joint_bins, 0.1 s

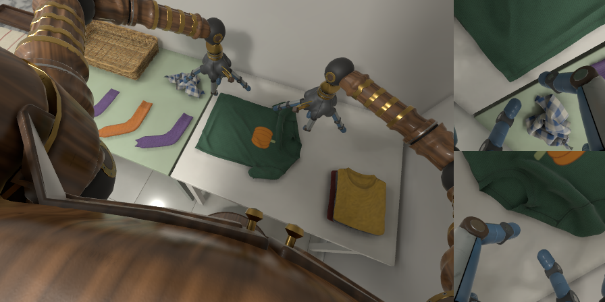R joints 37 62 -94 92 61 -88 57, 677 -115 132, 0 -1 -100, 100 0 0, 44, tips 0 -32 179, 146 0 158, 0 32 179, -144 0 159. L joints 46 87 -120 89 86 -60 57, 704 319 130, 0 0 -100, -98 -22 0, 44, tips 0 32 179, 146 0 158, 0 -31 179, -146 0 157. Torso joints 494. Base. Camera 94 24 915, 38 15 -91, 37 -93 0

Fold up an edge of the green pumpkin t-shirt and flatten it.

122 127 129 122 127 130 129 57 128 128 128 128 128 128 128 128 128 128 128 128 127 127 126 127 127 130 131 57 128 128 128 128 128 128 128 128 128 128 128 128 126 128 128 128
